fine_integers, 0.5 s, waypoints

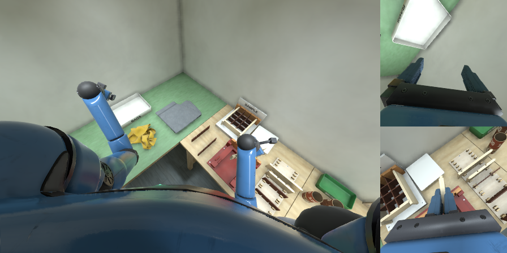R 422 -314 194, 27 -59 -76, -91 -42 0, 11. L 530 589 350, 57 48 -67, -5 83 55, 94. Base. Camera 97 13 861, 51 10 -85, 19 -98 0
42161,-31360,19419,22259,-14218,8211,1112,52994,58888,35047,1728,24259,7523,9400,0,0,0

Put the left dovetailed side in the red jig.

45230,-19797,18773,25863,-9281,9479,35,53010,58873,35050,1733,24257,7518,9400,2,8,2
